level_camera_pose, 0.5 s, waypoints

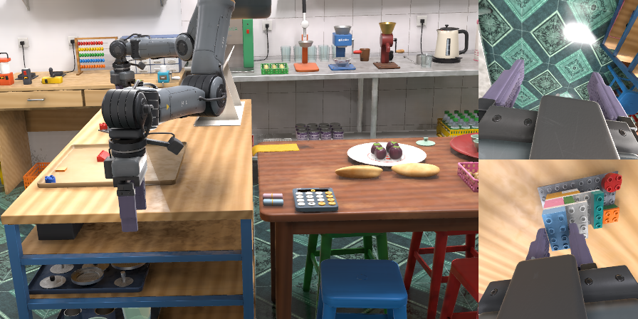R -467 549 2420, -1 100 0, -75 -1 66, 32. L -217 476 1124, 0 100 0, 1 0 100, 94. Base. Camera 1527, -1 31 95, 100 3 0
R383637855499600500425499566032 L446619531500600500501500600094 B500500500

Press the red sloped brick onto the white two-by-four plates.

R383632847499600500427500568072
